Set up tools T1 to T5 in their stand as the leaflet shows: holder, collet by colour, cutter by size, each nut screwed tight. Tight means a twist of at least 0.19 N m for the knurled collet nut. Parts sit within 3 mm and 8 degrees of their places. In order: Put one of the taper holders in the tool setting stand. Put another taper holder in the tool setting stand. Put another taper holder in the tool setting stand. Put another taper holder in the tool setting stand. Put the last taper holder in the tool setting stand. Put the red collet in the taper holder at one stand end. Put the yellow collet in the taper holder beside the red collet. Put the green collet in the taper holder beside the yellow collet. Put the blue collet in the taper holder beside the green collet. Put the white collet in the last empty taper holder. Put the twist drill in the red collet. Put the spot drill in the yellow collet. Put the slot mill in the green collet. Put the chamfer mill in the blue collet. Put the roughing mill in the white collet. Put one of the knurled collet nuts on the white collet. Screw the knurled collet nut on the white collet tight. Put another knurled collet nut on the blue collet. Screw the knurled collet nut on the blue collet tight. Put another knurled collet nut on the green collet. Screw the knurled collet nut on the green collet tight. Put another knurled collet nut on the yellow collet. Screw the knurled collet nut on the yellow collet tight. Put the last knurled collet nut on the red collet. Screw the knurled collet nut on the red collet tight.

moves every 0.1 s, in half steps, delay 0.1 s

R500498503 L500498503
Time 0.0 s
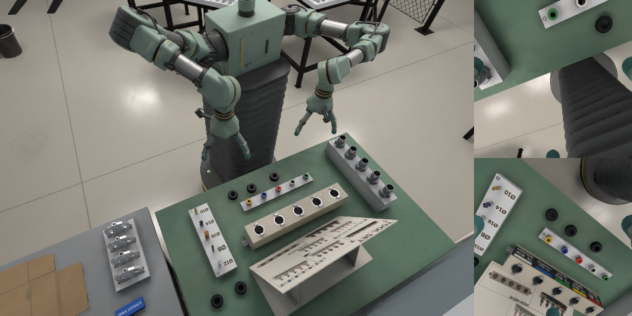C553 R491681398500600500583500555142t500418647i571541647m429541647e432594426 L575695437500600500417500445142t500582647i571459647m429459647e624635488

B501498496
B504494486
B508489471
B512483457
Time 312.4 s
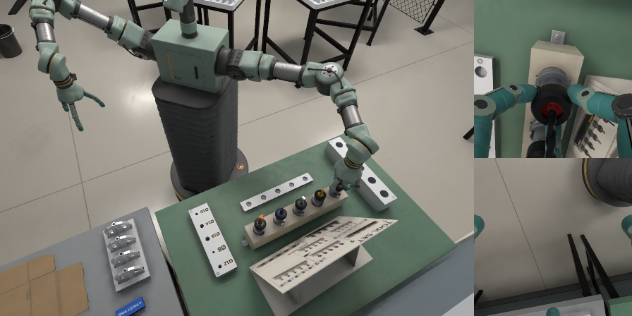C553 R344701457500600500595500468142t500418647i571541647m429541647e329614520 L599727387500600500581500441036t500525647i522486647m477488646e583655455

L500496506500636500500t500490496i488510494m513505495
L500494506500636500500t500489496i487510494m514506494
L500494506500636500500i486511494m515506494
L500494506499636499500
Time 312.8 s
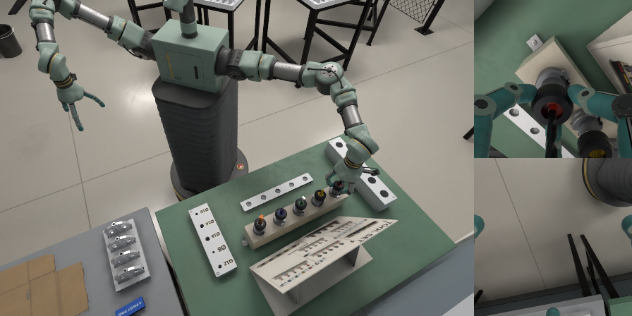C553 R344701457500600500595500468142t500418647i571541647m429541647e329614520 L599727387500600500512500401035t500525647i522486647m477488646e583654455

L500496506499636499500
L500496506500636500500i486510493e499502499
L500494506500636500500
L501496504500636500500
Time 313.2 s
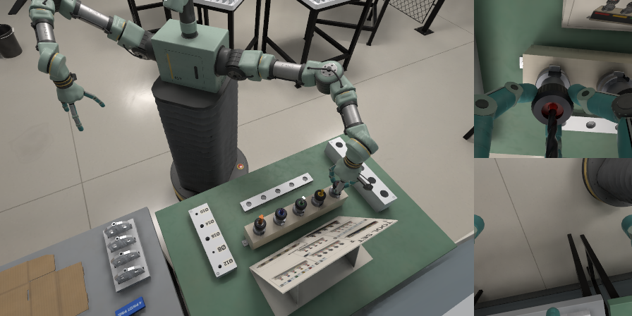C553 R344701457500600500595500468142t500418647i571541647m429541647e329614520 L599727388500600500435500424035t500525647i523487647m478488646e583654455

L501494504500638500500
L501494504499638499500
L500494506499636499500
L500494506499628499500
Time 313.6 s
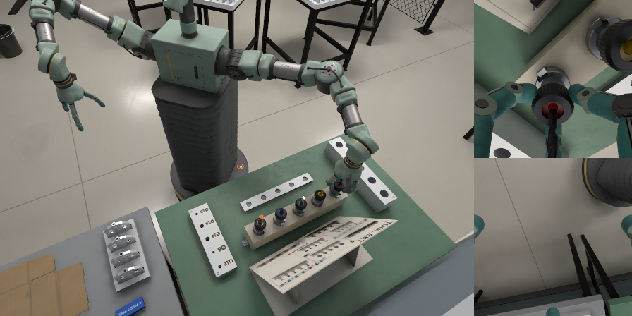C553 R344701457500600500595500468142t500418647i571541647m429541647e329614520 L599727388500600500400500496035t500526647i523487647m478488646e583653455

L501494504500590500500
L500494503500548500500
hold
hold
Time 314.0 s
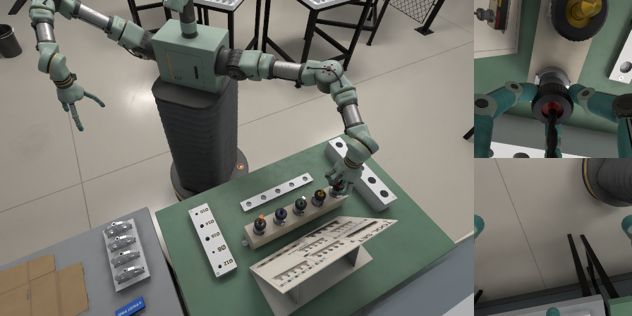C553 R344701457500600500595500468142t500418647i571541647m429541647e329614520 L599727388500600500406500535035t500526647i523487647m478488646e582652455

hold
L499494504500498500500t500491497i489507495m510504496
L499494504500492500500t500497499i496502499m503501499
L499494504500474500500t500501500i501500500m499500500
L500494503499452499500t500502500i502499500m498499500e500502497
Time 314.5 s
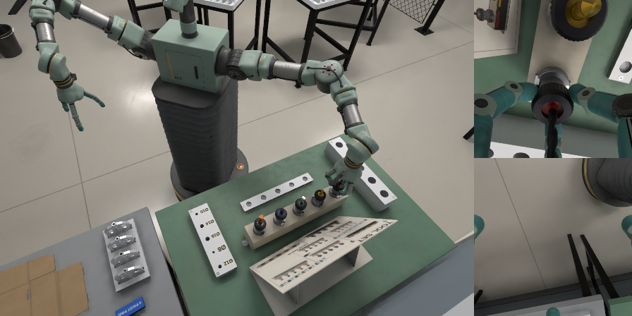C553 R344701457500600500595500468142t500418647i571541647m429541647e329614520 L599727388500600500405500531037t500527647i524487647m478487646e582652455

L499496504500418497500t500503500i502498500m497499500
L499498504500390500500t500504500i503497500m496498500e501508499
L499498504500372500500t500504499i503497499m496498500
L499496504500366500500m497498500
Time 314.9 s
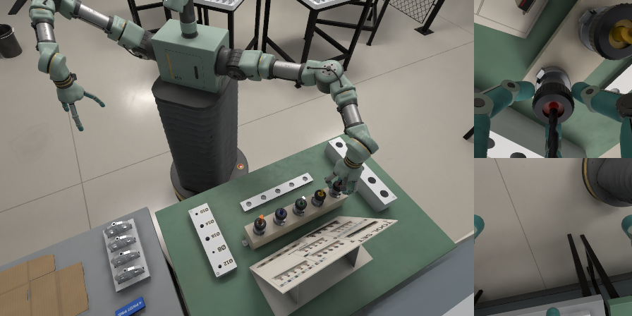C553 R344701457500600500595500468142t500418647i571541647m429541647e329614520 L599727388500600500404500473046t500531647i527485647m474485646e583653455

L499496504500364500500
L497496503500364500500e500508500
L499496504500364500500
L499496504500364500500
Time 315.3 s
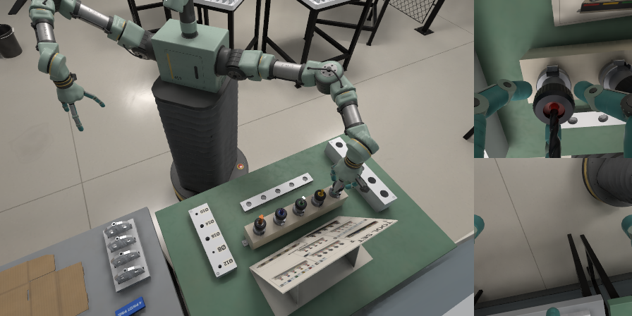C553 R344701457500600500595500468142t500418647i571541647m429541647e329614520 L599727387500600500454500411049t500533646i528484646m472484646e583654455

L499496504500364500500
L499496504499364499500
L499496504499364499500
L497496506500364500500
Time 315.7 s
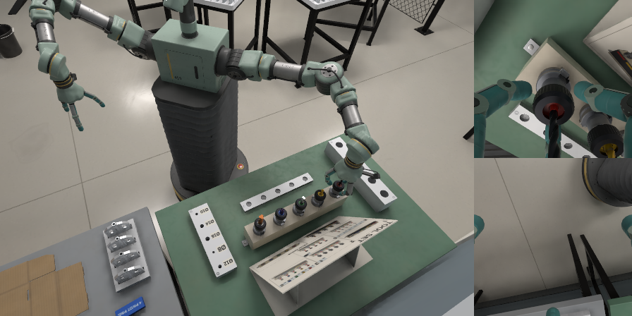C553 R344701457500600500595500468142t500418647i571541647m429541647e329614520 L599727387500600500534500406049t500533646i528484646m472484646e583654455

L499496504500364500500e500508497
L499496504500364500500
L499496504500364500500
L499496504500364500500
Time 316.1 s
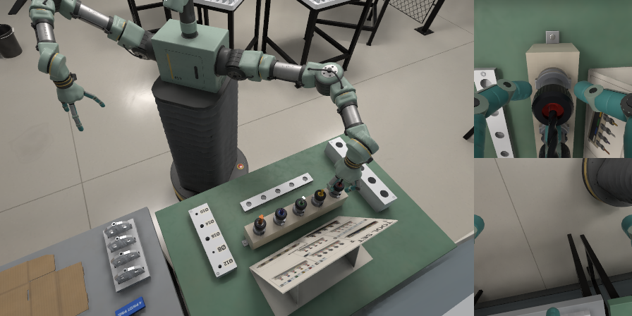C553 R344701457500600500595500468142t500418647i571541647m429541647e329614520 L599727387500600500592500461049t500533646i528484646m472484646e583656456

L499496504500366500500
L499496504500366500500e501510499
L499496504500364500500
L499496504500364500500
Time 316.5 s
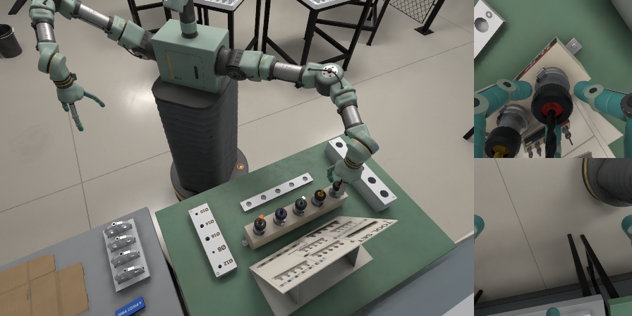C553 R344701457500600500595500468142t500418647i571541647m429541647e329614520 L599727387500600500592500540049t500533646i528484646m472484646e584657456

L497496506500364500500
L497496506499364499500
L499496504499364499500
L499496504500372500500
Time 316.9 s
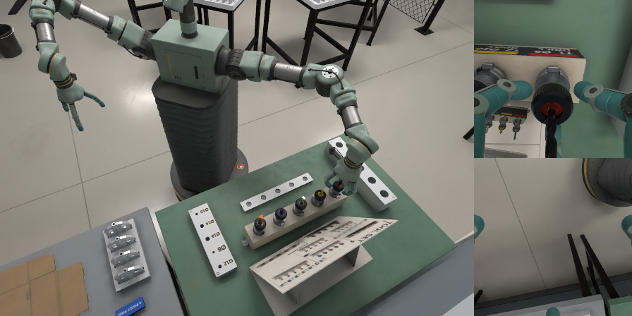C553 R344701457500600500595500468142t500418647i571541647m429541647e329614520 L599727388500600500533500595049t500533646i528484646m472484646e584658456

L499496504500410500500
L499496504500454500500
hold
hold
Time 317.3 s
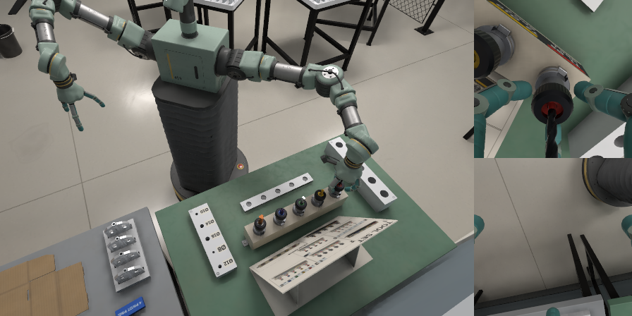C553 R344701457500600500595500468142t500418647i571541647m429541647e329614520 L599727388500600500493500600049t500533646i528484646m472484646e584658456

hold
Lt500497500i497502500m503502500
L499496504500504500500t500496500i496502500m504502500
L499496504500524500500t500496500i496502500m504502500e500506500
L499496504500550500500t500496500i496502500m504502500
L497496506500584500500t500496500i496502500m504502500
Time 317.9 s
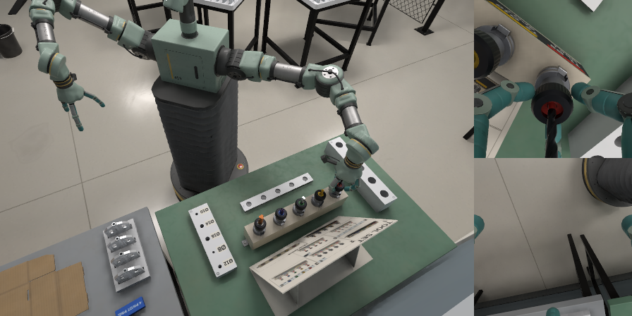C553 R344701457500600500595500468142t500418647i571541647m429541647e329614520 L599727387500600500501500600041t500529646i525485646m476486646e584659456

L499496504500612500500t500496500i501500500m504502500
L499496504500628500500t500498500i501500500m500499500
L499496504500634500500t500497499i495504498m506502498
L496496504500636500500t500494498i489507496m511505496
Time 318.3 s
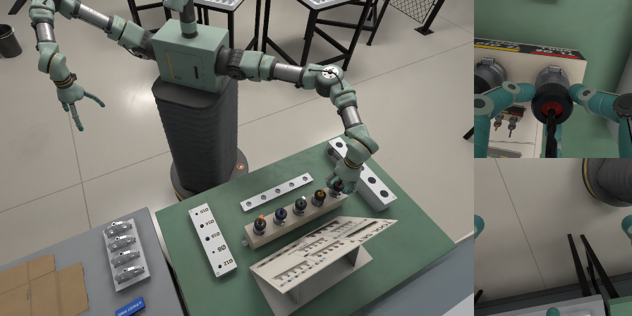C553 R344701457500600500595500468142t500418647i571541647m429541647e329614520 L599727388500600500562500578039t500526647i525485647m476487647e584657456

L496496504500636500500t500492497i487508495m514506494
L497496506500636500500t500494497i491506496m511505495e499498499
L499496504500636500500
L499496504500636500500t500492497i490507496m513504495
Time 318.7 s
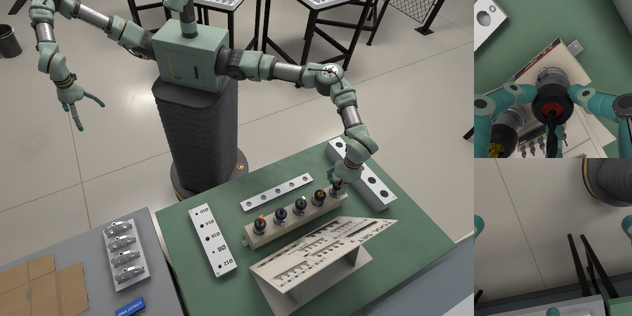C553 R344701457500600500595500468142t500418647i571541647m429541647e329614520 L599727387500600500600500508035t500526646i522486646m477489646e584656456

L500494506500636500500t500491497i489507496m514504495
L499494504500636500500t500490497i488508495m516505494
L499494504500636500500
L499494504500636500500e497496500
